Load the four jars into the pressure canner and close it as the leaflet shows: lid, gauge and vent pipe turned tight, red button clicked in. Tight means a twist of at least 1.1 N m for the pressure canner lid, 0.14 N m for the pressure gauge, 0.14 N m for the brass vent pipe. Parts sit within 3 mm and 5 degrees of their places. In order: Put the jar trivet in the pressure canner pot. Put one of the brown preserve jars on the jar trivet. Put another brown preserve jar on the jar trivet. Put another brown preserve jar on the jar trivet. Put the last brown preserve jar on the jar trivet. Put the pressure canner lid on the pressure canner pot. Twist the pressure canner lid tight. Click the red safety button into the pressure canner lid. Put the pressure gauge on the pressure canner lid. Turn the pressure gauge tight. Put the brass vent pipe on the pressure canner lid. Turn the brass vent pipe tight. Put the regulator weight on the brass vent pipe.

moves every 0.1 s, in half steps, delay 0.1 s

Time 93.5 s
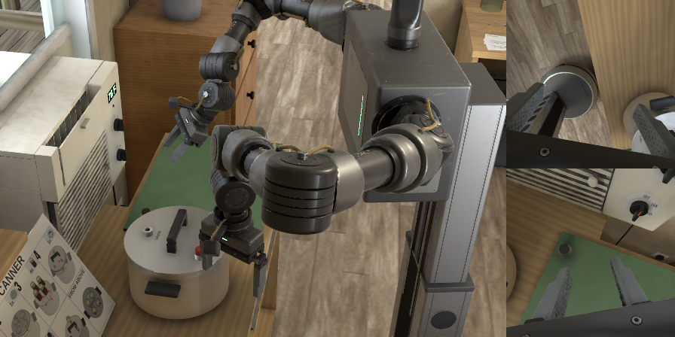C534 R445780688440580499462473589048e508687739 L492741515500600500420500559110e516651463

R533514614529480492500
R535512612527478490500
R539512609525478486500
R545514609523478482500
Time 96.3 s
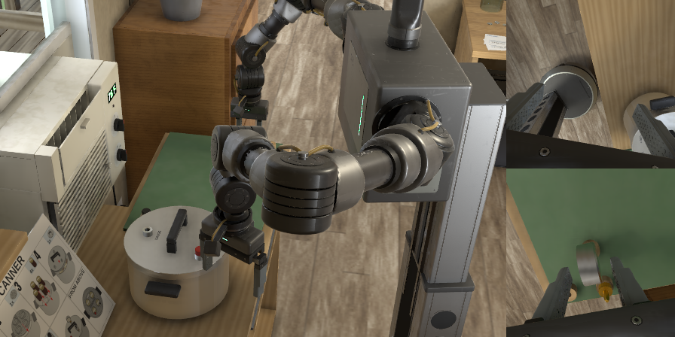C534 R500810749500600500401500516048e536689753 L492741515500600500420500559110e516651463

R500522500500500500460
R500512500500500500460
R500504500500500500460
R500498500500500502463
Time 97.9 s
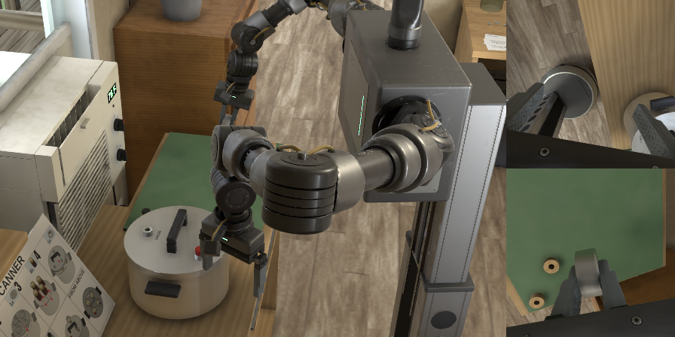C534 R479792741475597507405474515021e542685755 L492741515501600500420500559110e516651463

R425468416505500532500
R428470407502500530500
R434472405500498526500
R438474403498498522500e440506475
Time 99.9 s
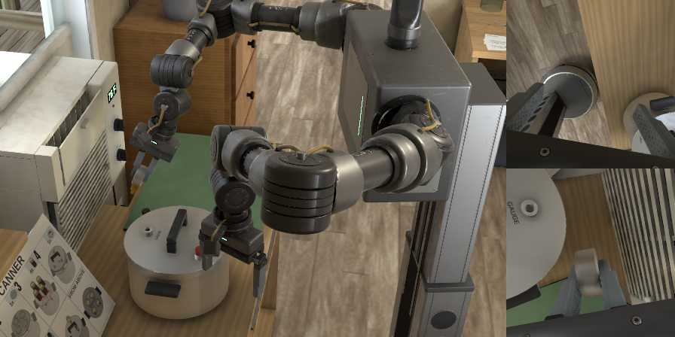C534 R431768632465593489407468519021e475683693 L492741515500600500420500559110e515651463

R518482396513500457500
R535496409515500457500
R544516430515500461500e495492366 Le500502500
R531530459508500475500e499496410
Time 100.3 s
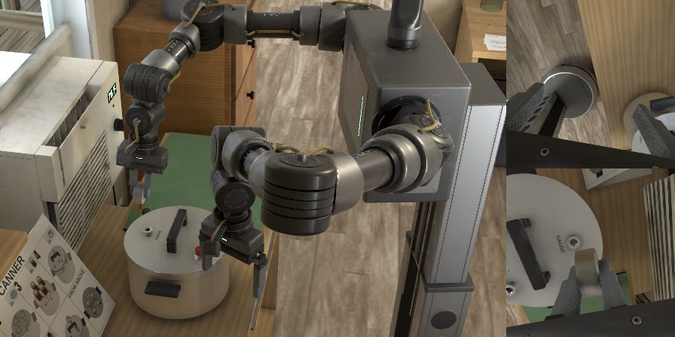C534 R436767614492600497402493517021e471679669 L492741515500600500420500559110e515651463

R509532485503500490500e502506454
R500524500
hold
R498500502
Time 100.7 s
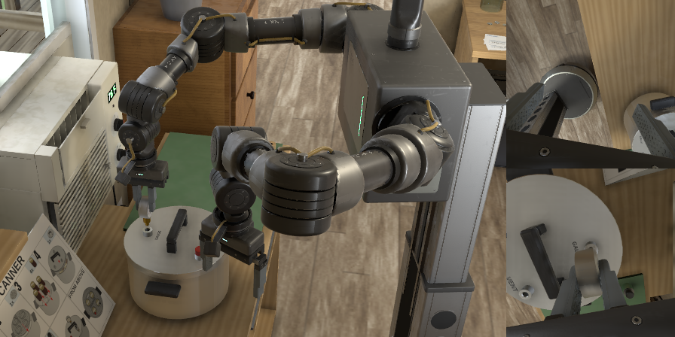C534 R438773610500600500401500517021e471680655 L492741515501600500420500559110e515652463

hold
hold
R502498500
R500500502
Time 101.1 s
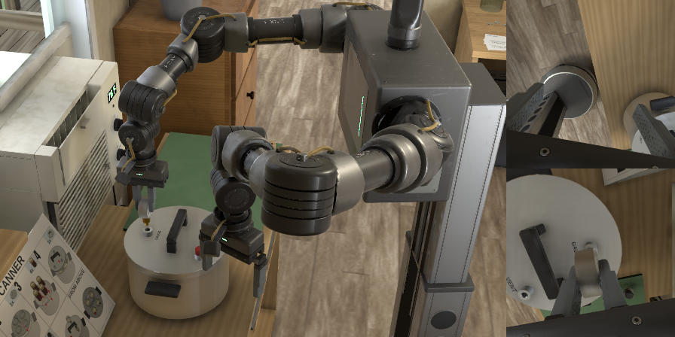C534 R438773610500600500401500517021e471680656 L492741515500600500420500559110e516651463

R500508502
R502516500
R502520498
R502520498
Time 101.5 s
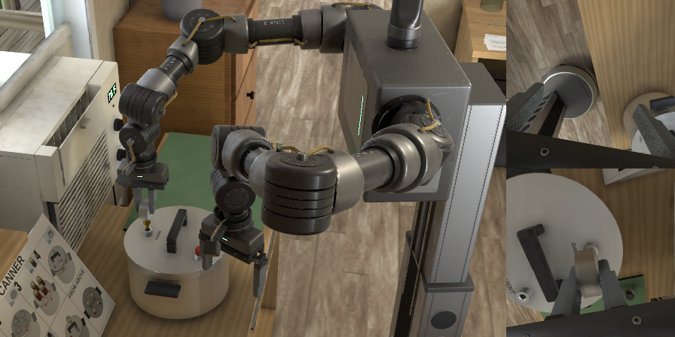C534 R438775610500600500401500517021e471682655 L492741515501600500420500559110e516651463

R500518500
R500516500
R500510500500510500500
R502502500500526500500
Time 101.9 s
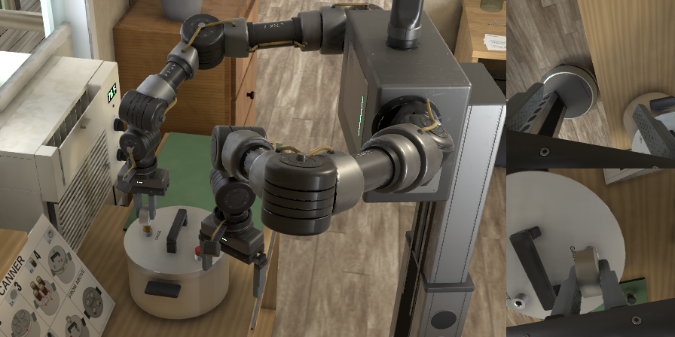C534 R438778610500600500402500518021e471684654 L492741515500600500420500559110e516651463

R500502500500562500500
R500502500500598500500e500512504
R500502500500616500500e502508504
R500502500500620500500e502502502
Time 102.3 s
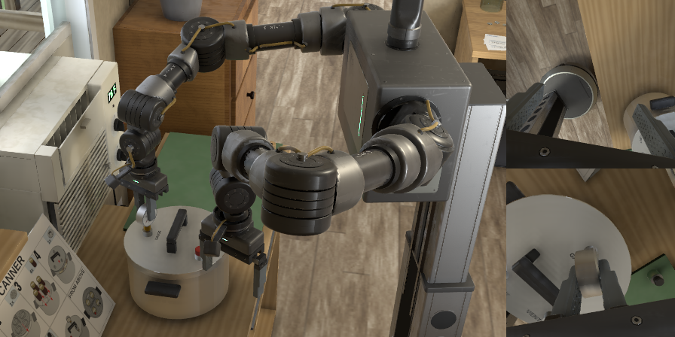C534 R438779610500600500431500572021e471686655 L492741515500600500420500559110e516652463

R500502500500620500500e500504500
R500502500500620500500e500498500
R500502500500620500500
R500502500500622500500e500506502
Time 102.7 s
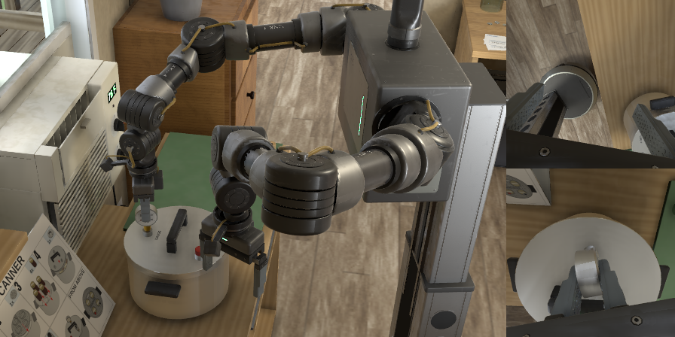C534 R438779610500600500499500600021e471686655 L492741515500600500420500559110e516652463

R500502500500620500500e500500500
R500502500500620500500e500500500
R500502500500620500500e500498500
R500502500500620500500e500498500
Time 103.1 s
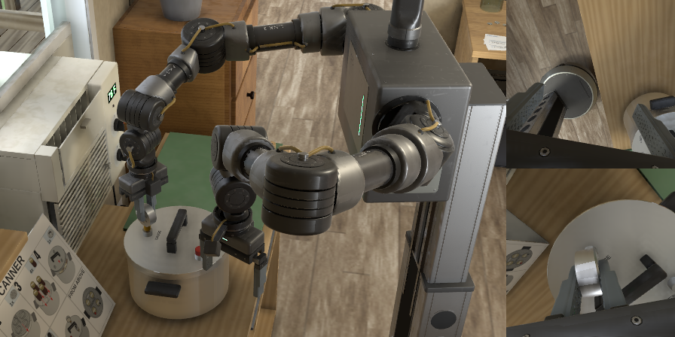C534 R438779610500600500576500565021e472687655 L492741515500600500420500559110e516652463

R500502500500620500500e500500500
R500502500500620500500e500502500
R500502500500620500500e500502500
R500502500500620500500e500502500
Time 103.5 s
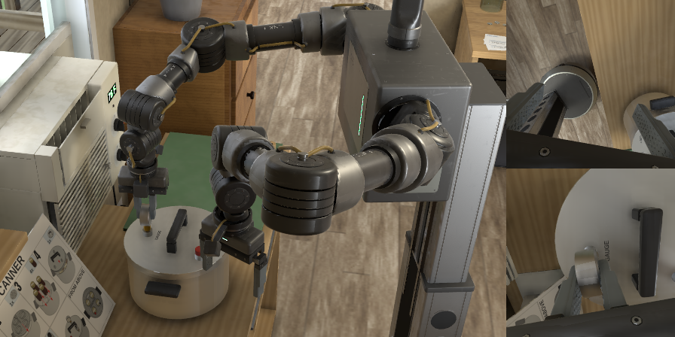C534 R438779610500600500599500484021e471686655 L492741515500600500420500559110e516651463

R500502500500620500500e500502500
R500502500500620500500e500502500
R500502500500620500500e500502500
R500502500500620500500e500508500
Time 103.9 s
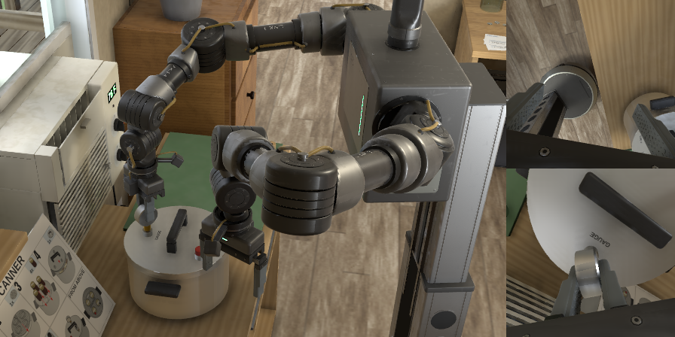C534 R438779610500600500541500409021e471686655 L492741515500600500420500559110e516652463

R500502500500620500500
R500502500500612500500
R500502500500572500500
R500502500500528500500
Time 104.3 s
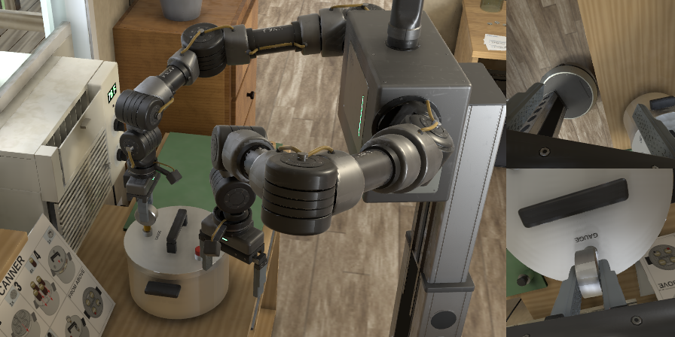C534 R438779610500600500473500404021e472690656 L492741515500600500420500559110e516652463

hold
hold
R500502500500498500540
R500502500500498500540
R500502500500500500540
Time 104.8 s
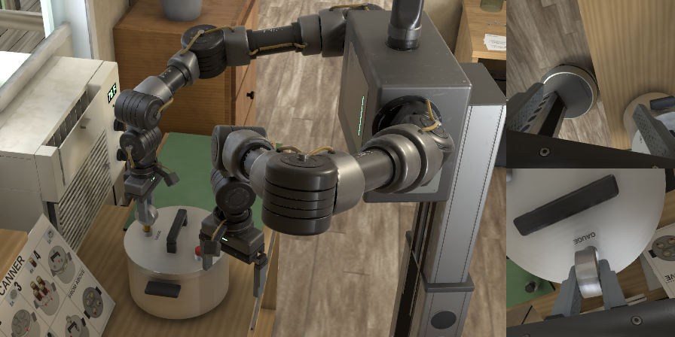C534 R438779610500600500468500405021e472691656 L492741515500600500420500559110e516652463

R500500500500500500537
hold
hold
R502500500500492500500
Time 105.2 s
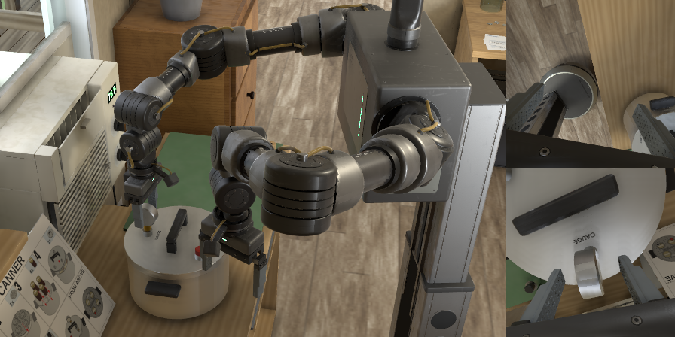C534 R438779610500600500468500405070e472691656 L492741515501600500420500559110e516652463

R500500500500452500500e498484496
R500500500500408500500
R500498500500386500500
R500498500500382500500
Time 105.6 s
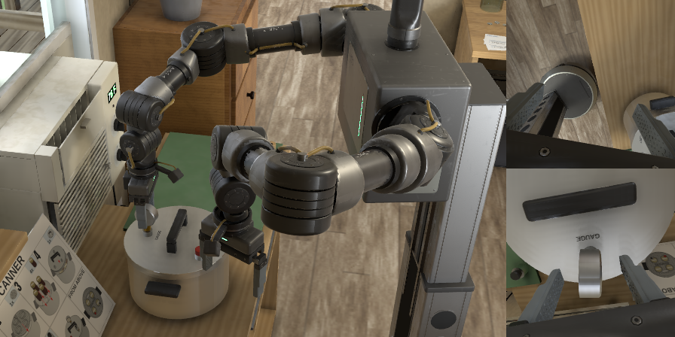C534 R438779610500600500511500401070e472687655 L492741515501600500420500559110e516652463

R500498500500382500500e499470492
R500500502500382500500
R500498500500382500500
R500500500500382500500e499468486
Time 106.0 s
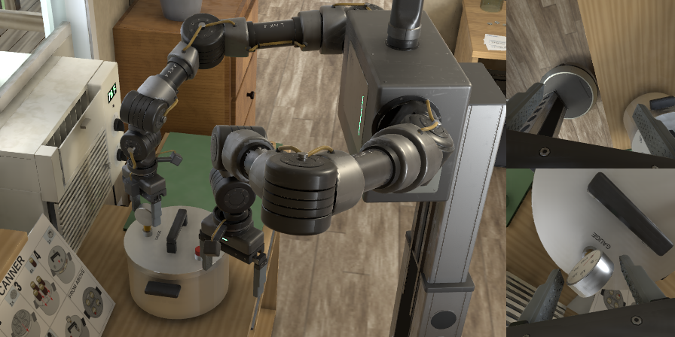C534 R438779610500600500576500435070e471683654 L492741515500600500420500559110e516651463

R500500500500384500500
R500498502500384500500e499478492
R502498500500382500500e498492498
R500498500500382500500e498496498
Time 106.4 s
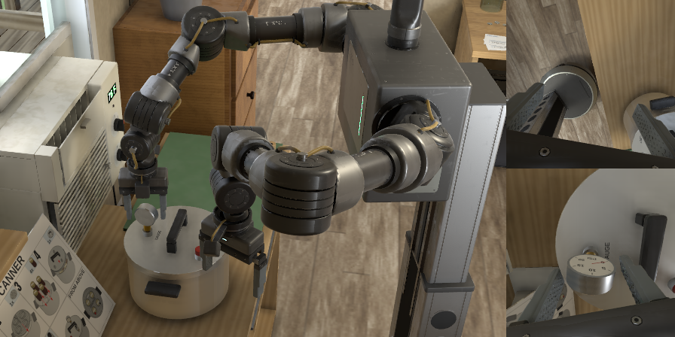C534 R438779610500600500599500515070e472677652 L492741515500600500420500559110e515651463

R500500500500382500500e498498498
R500500500500384500500e498498498
R500500500500384500500e498500500
R500498500500382500500e498502502
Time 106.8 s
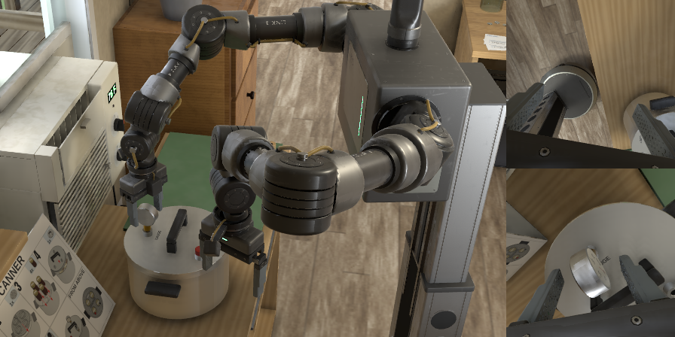C534 R438779610500600500545500589070e472676651 L492741515500600500420500559110e516652463

R500498500500380500500e498502502
R500500502500384500500
R500500502500382500500e498498500
R500498500498382500500e498500506
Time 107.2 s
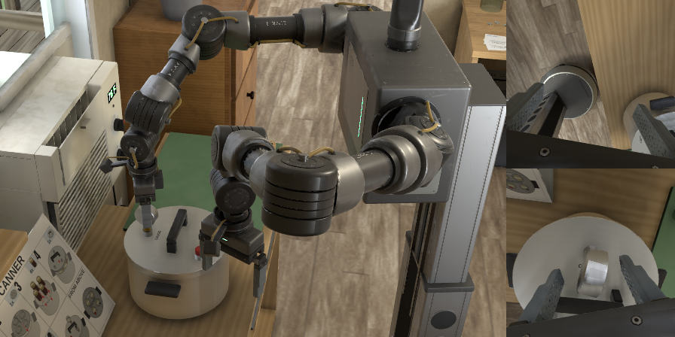C534 R438779610500600500472500596070e472676651 L492741515500600500420500559110e516652463

R500500500498382500500e498502506
R500500500500388500460
R500498500500430500460e500496498
R502500500500474500460
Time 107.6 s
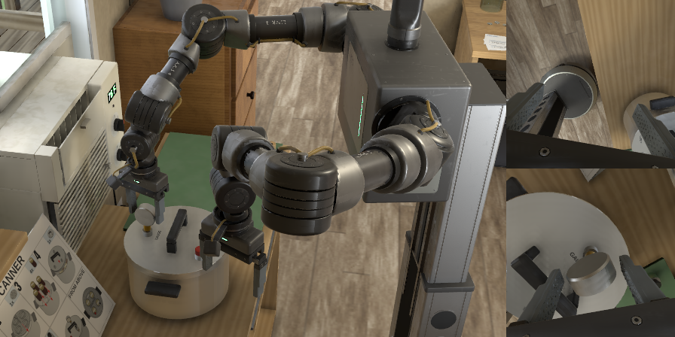C534 R438779610500600500410500543070e472675651 L492741515500600500420500559110e516652463

R500500500500496500460
R500500500500500500460
R500500500500502500490
R500500500500510500490
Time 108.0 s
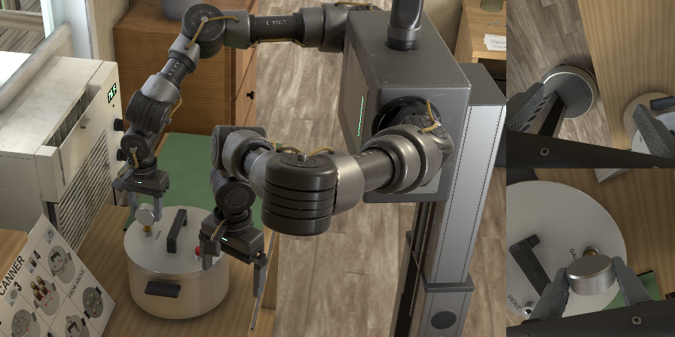C534 R438778610500600500405500531053e472676651 L492741515500600500420500559110e516652463

R500500500500548500490
R500500500500590500500
R500500500500612500500
R502500500500618500500
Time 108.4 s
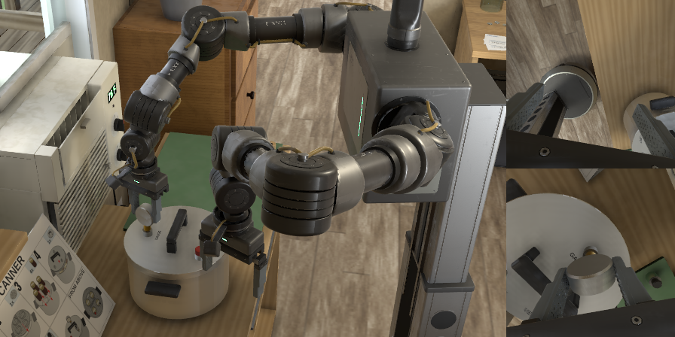C534 R438778610500600500427500569053e471680653 L492741515501600500420500559110e516652463

R502500500500618500500
R502500500500620500500
R502500500500620500500
R502500500500618500500e500510500
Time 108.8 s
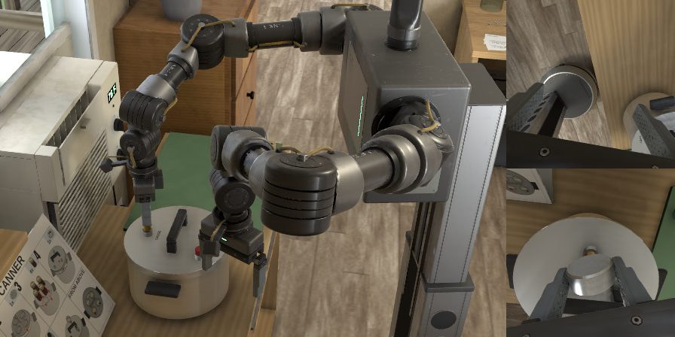C534 R438779610500600500505500600053e471686656 L492741515501600500420500559110e516652463

R502500500500618500500e500500498
R502500500500616500500e500500500
R502500500500618500500e500502500
R502500500500618500500e502498502
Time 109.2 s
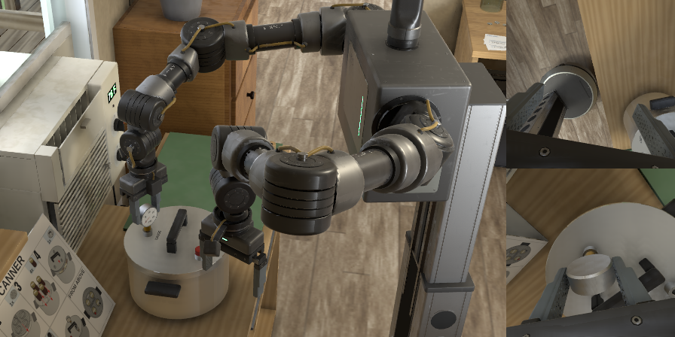C534 R438779610500600500571500570053e471686655 L492741515501600500420500559110e516652463

R502500500500618500500e502500502
R500500500500618500500e500502498
R500500498500618500500e502500498
R500500498500618500500e502502500
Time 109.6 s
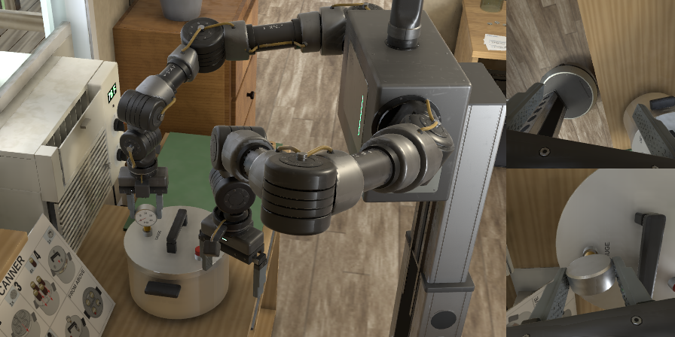C534 R438779610500600500600500492053e471686655 L492741515501600500420500559110e515651463

R500500500500618500500e500502500
R500500500500618500500e500498500
R500500500500618500500
R500500500500618500500e502516504
